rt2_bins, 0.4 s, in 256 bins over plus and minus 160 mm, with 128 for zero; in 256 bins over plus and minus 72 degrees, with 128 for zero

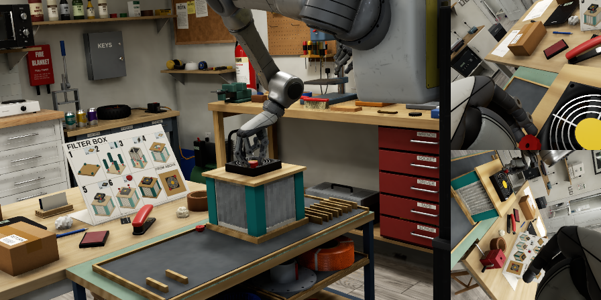R 625 -522 431, 57 1 -82, 5 100 5, 25, tips 14 22 134, 16 80 135, 7 47 80, -11 43 71. L 528 49 233, 0 1 -100, -47 -88 0, 22, tips 15 -30 134, 26 -68 136, 6 -70 136, -12 -47 60. Base. Camera -637 1192 617, 73 -65 -21, -68 -73 -7

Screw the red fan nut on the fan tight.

0 128 128 128 128 128 128 193 128 128 128 128 128 128 128 128 128 128 128 128 128 128 128 128 128 128 172 127 132 128 128 121 128 128 122 128 128 128 132 128 128 128
